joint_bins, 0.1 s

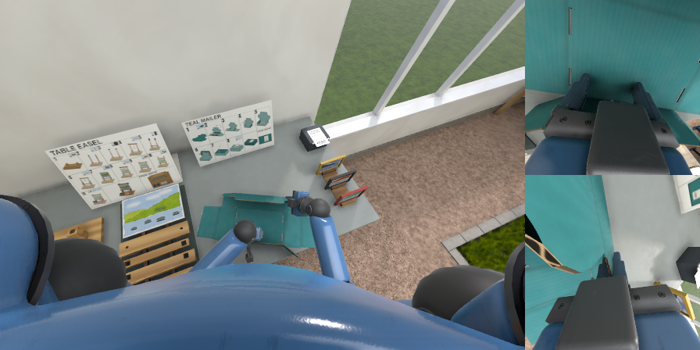R joints -11 -14 107 16 -60 -87, 450 -90 78, 48 33 -81, 86 -2 51, 7. L joints -38 -19 107 -7 -78 38, 306 72 17, 21 0 -98, -2 -100 0, 80. Torso joints 777. Base. Camera 94 5 887, 50 3 -86, 7 -100 0

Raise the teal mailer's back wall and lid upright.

128 130 131 127 121 130 0 128 128 128 128 128 128 217 128 128 128 128
